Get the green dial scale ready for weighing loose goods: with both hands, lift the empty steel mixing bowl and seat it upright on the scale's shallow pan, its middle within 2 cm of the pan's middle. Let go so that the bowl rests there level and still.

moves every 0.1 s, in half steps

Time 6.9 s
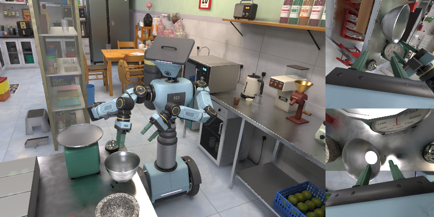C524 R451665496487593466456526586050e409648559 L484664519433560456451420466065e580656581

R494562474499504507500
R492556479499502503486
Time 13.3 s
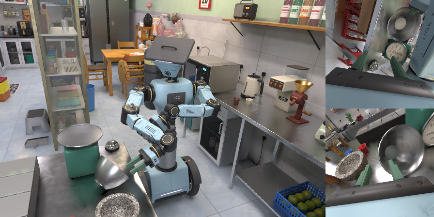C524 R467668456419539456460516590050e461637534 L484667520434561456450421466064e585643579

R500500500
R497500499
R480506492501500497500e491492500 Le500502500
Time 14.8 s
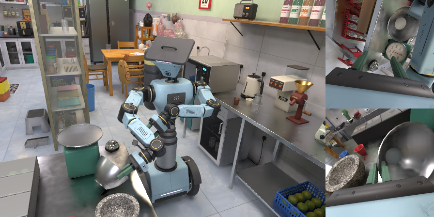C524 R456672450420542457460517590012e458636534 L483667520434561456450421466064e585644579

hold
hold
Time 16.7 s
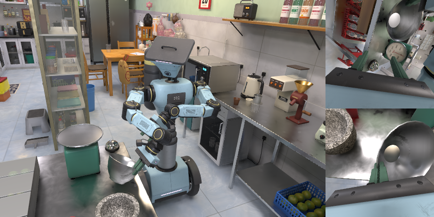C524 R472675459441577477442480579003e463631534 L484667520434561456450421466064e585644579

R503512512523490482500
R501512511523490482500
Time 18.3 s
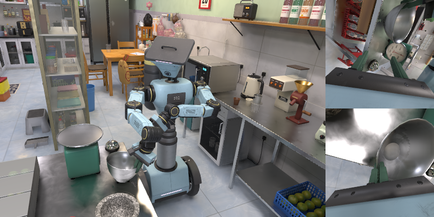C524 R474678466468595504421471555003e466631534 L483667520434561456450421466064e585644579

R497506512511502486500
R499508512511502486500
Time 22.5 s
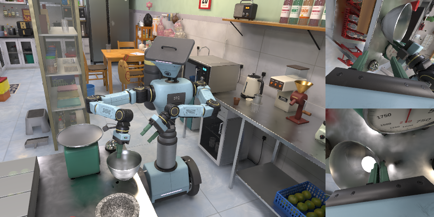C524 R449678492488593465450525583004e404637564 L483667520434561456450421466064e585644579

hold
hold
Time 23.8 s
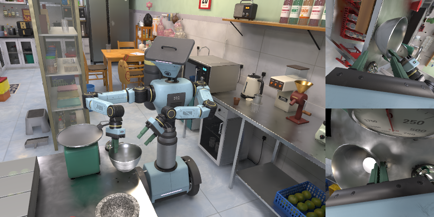C524 R443678504502593463428526564003e394637580 L479671517434561456451421464062e579645579

R486504540503486501500 L467528478500500500484
R491504531503492501500 L473524482
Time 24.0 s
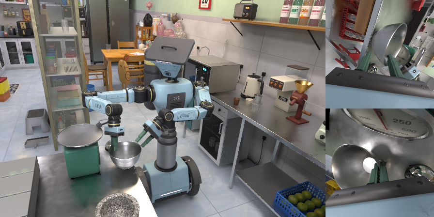C524 R441678508504593464424526560003e392637585 L475674515434561456450421464046e574646579

R495504522501496502500 L482518486
R497504512 L489510492
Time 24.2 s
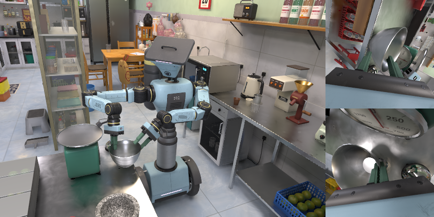C524 R441678511504593463423527558003e391637587 L473676513434561456451421464046e571647579

hold
hold
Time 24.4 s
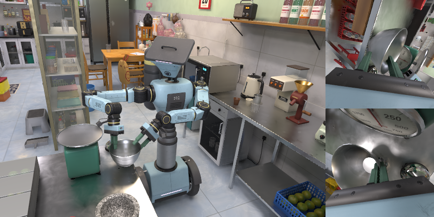C524 R441678511504593463423527558003e391637588 L472676513434561456451421464046e570647579

hold
L500500500500500500463
hold
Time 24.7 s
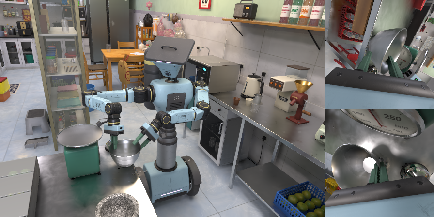C524 R441678511504593463423527558003e391637588 L472676513434561456451421464046e570647579

hold
hold
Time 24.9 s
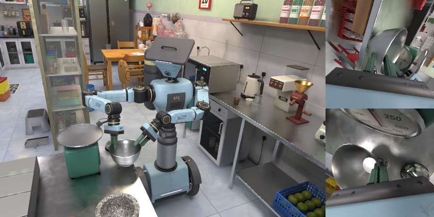C524 R441678511504593463423527558003e391637588 L472676513435561456450421464020e570647579

hold
R498506501503500501500
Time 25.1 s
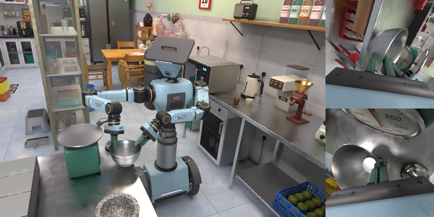C524 R441678511504593463423527558003e391637588 L472677514435562456450422464019e570647579

hold
hold
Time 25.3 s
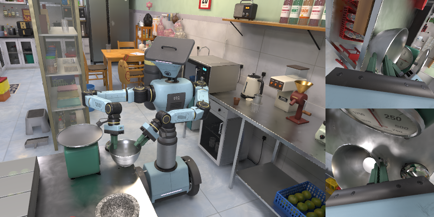C524 R441678511504593463423527558003e391637588 L472677514435563456449422463018e569647579

Le506492499
Le511480499
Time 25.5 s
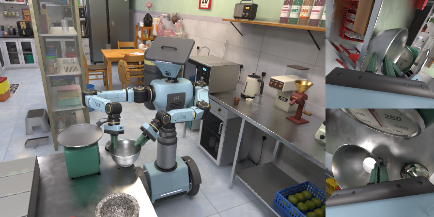C524 R441678511504593463423527558003e391637588 L472676514435563456449422463018e569646579

L499500498e510468497
Le505460496
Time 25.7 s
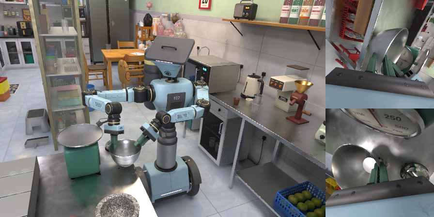C524 R441678511504593463423527558003e391636588 L472676514435562456449422463018e570642579

Le505464497
hold
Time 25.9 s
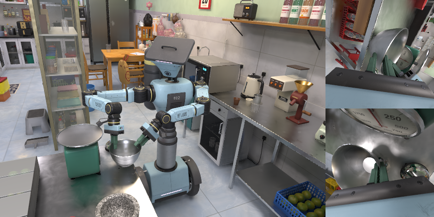C524 R441678511504593463423527558003e391637588 L472676514435562456449422464018e570638579

Re501490497
hold
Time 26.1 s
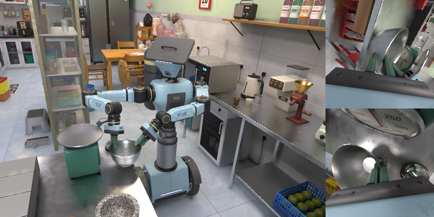C524 R441678511504593463423527558003e391636588 L472676514435562456449422463018e570637579

hold
hold
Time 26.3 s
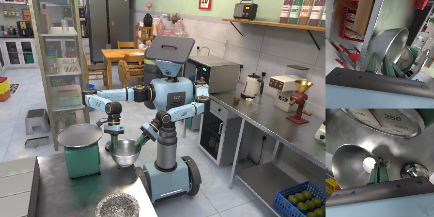C524 R441678511504593463423527558003e391635588 L472676514435562456449422464018e570637579

R498508501
R498508501504500500500
hold
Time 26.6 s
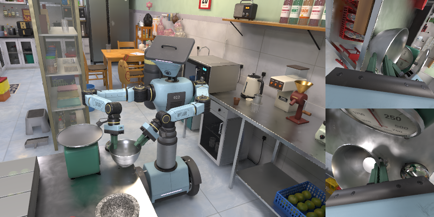C524 R441678511505593463423527558003e391635588 L472676514435562456449422464018e570637579

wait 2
R498508501
hold
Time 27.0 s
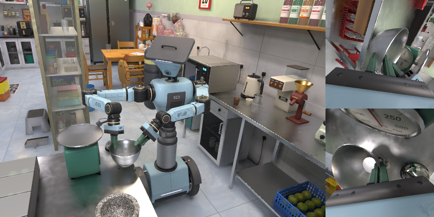C524 R441678511505593463423527558003e391635588 L472676514435562456449422464018e570637579

R498510501e507408505 Le506504499
Re510392506
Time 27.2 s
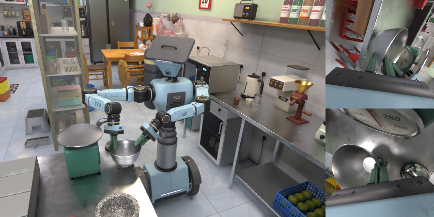C524 R441678511505593463424527558003e391634589 L472676514435562456449422464018e570637579

R499510503504500503500e513388505
R500506500e520392495 L502500495
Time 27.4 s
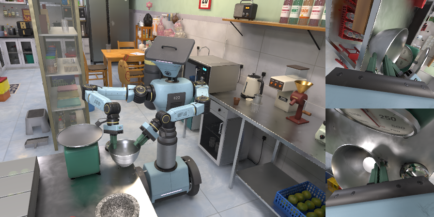C524 R440678512506592462424529559003e391629591 L472676514434562457450421464018e570638579

R503494496e520408490 L505490493
R505478497 L505476493
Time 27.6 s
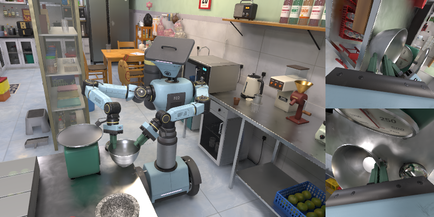C524 R440677511504593464423526559003e392621590 L472675514435562457449422464015e570637579

R505462497 L504458494
R503450501 L499446498
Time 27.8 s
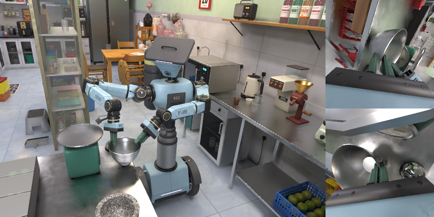C524 R441672511503593464423525559003e393617590 L473670513435562456450422464014e570635579

R499442503500498500500 L496440500495500504500
R498436501499500503500 L496436500496500506500
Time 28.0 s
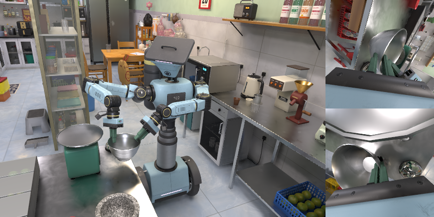C524 R440668511503593464423525559003e393616590 L472666514435562456450421464014e571632579

R498432501497500504500 L496432500496500506500e502462504
R496430502497500504500 L493430499495500507500e503462505
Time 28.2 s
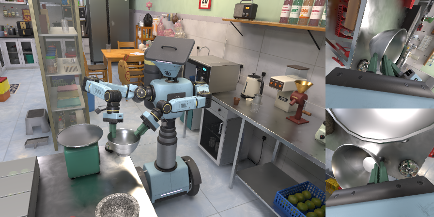C524 R440658512501593463423524559003e393615590 L472657514434560455451420465014e571628579

R493430504496500506500 L489432501494502510490e502472504
R492430506495502509500 L488434503493504512500
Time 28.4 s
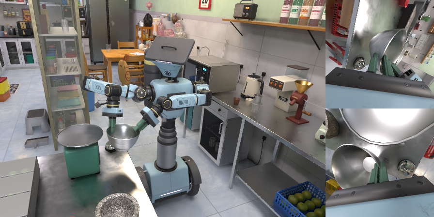C524 R439651512498592462422523559003e394614591 L471650514432557455453418467014e571625580

R488428508493502512500 L485438505492504515500
R483430511491504513500 L480442505489504519500
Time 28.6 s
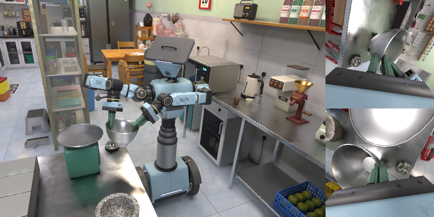C524 R438643513493591459422521559003e395611591 L470644515428553454457415469014e571623580

R479436512488504517500 L477450507486504522500
R479444512487504520500 L475460508485506523500
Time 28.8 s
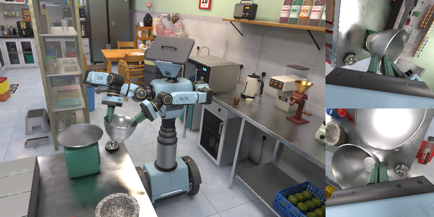C524 R436638514488589456422519559003e395607594 L468641515425548453461412473013e572623580

R480456514489504519500 L474472506485506525500
R482466513488504517500 L474480506486506522500
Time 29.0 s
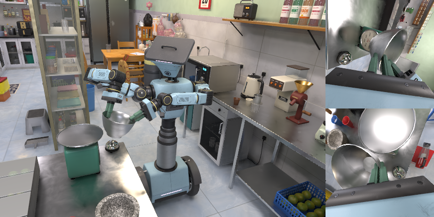C524 R433631516479585451422515560003e396603596 L465637516420537453469407479013e572624580

R484476512490504516500 L475488503488504521500
R486482511491504513500 L478494504489504519500
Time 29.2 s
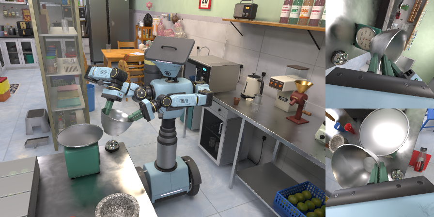C524 R432629517474582449422513561003e397601599 L463636516418532453473405482013e572626579

R488488508493502512500 L479498503491504518500
R488492508492502511500 L479500502490504516500
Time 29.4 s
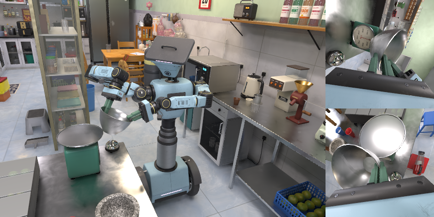C524 R430627518469579447422511562003e397600601 L461636517416526453478404486013e572628579

R488496508494502510500 L480502501490504516500
R490500507495502509500 L481504502492504515500
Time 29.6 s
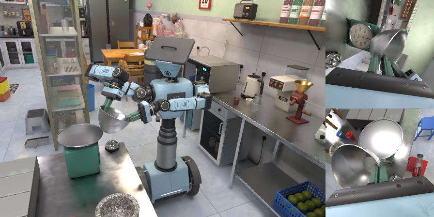C524 R429627519465575445422509562003e397599602 L459637517414521453482402489013e571631579

R492502506495500509500 L483506502494504514500
R494504505495500507500 L483508502493502512500
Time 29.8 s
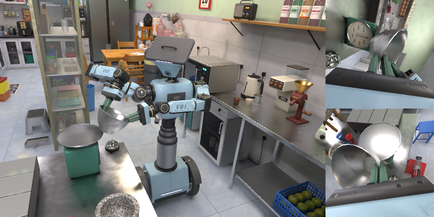C524 R427626520461572443423507563003e397599603 L457638517413515454487401492013e571633579

R495510507496500506500 L485510501494502510500
R496514506497500504500 L487514502494502510500
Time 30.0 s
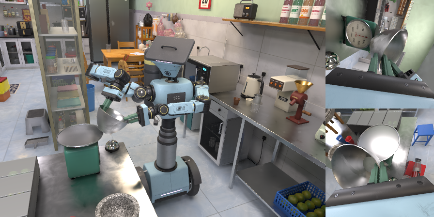C524 R426627520458570442423506563003e397599604 L456640517412513454489401494013e570636579

R499518503499500503500 L491514500495502509504
R501518502 L493514499
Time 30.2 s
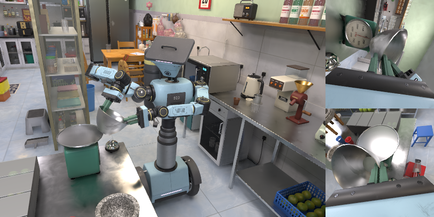C524 R426628521457569442423506564003e397599605 L456641517412510454491400495013e569639579

R502514499
R502510499
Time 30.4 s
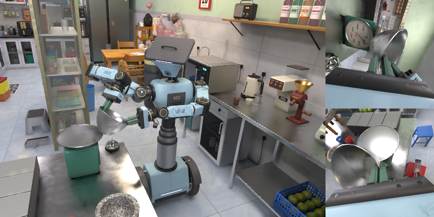C524 R426629521457568441423506564003e397599605 L456642517412510454491400496013e569640579

hold
hold
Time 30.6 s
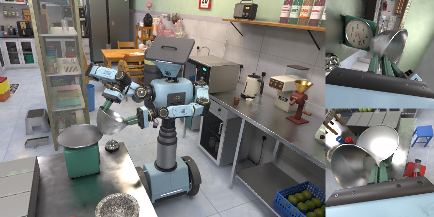C524 R426629521457568441423506564003e397599605 L456642517412510454491400496013e569640579

hold
hold
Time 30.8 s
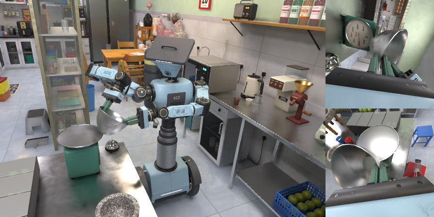C524 R426629521457568441423506564003e397599605 L456642517412510454491400496013e569640579

hold
hold
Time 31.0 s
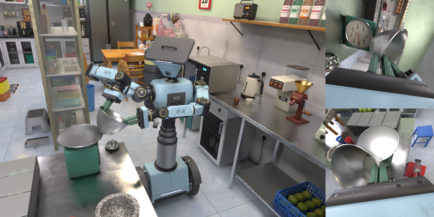C524 R426629521457568441423506564003e397599605 L456642517412510454491400496013e569640579

hold
hold
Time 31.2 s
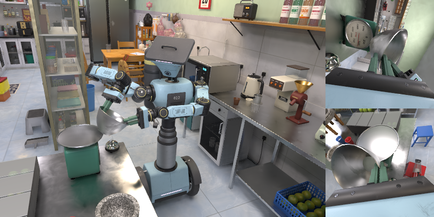C524 R426629521457568441423506564003e397599605 L456642517412510454491400496013e569640579

hold
hold
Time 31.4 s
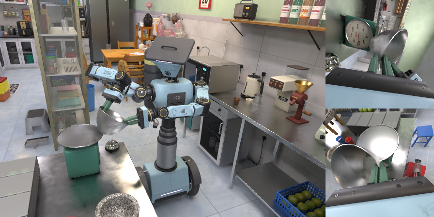C524 R426629521457568441423506564003e397599605 L456642517412510454491400496013e569640579

hold
hold
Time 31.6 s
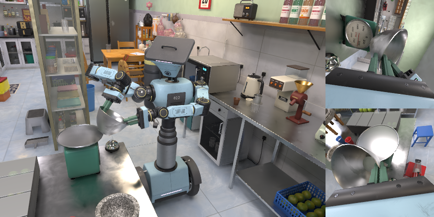C524 R426629521457568441423506564003e397599605 L456642517412510454491400496013e569640579

L494500501501500502526
hold
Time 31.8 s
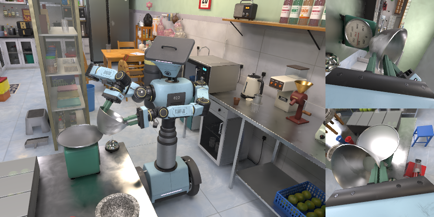C524 R426629521457569441423506563003e397599605 L456642517412509454492400496020e569641579

hold
hold
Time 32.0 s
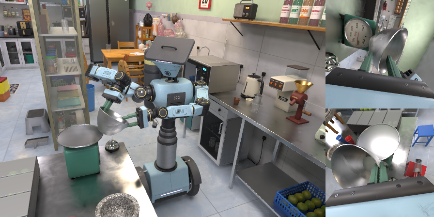C524 R427629521458569441422506563003e397600605 L455642517411509454492400496039e569641579

L501504497500500500517
R488500493504502494500 L505502502
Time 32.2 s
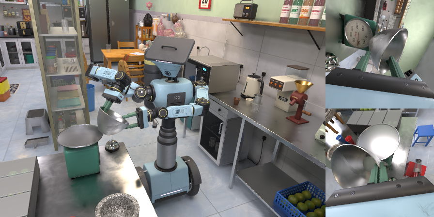C524 R427629521458569441422506563003e397600605 L455642517411509454492400496053e569641579

R475494485509502487500 L514500506
R463490478513502480500 L520498508
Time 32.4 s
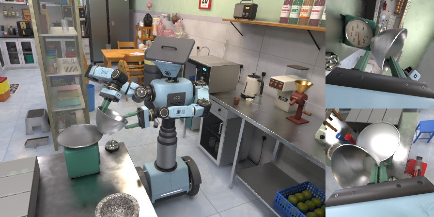C524 R424628519464575444422509562003e396601605 L457642518411509454492400496056e570643579

R454490474516504474500 L520498510
R448496472519506471500 L520500510
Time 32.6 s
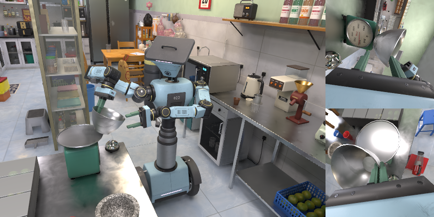C524 R420627517473582449424514563003e395603605 L460641520411509454492400496056e573645579

R448502472519506471500 L520500508
R451510473519506471500 L520498508
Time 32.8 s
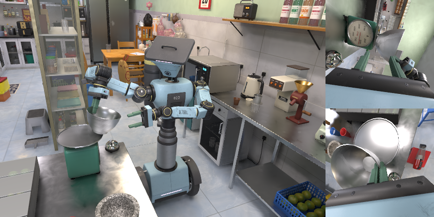C524 R415626514483588455426519565003e394606602 L462641520411509454492400496056e576646579

R449514474519506471500 L519498511
R444518472518508473500 L528498515
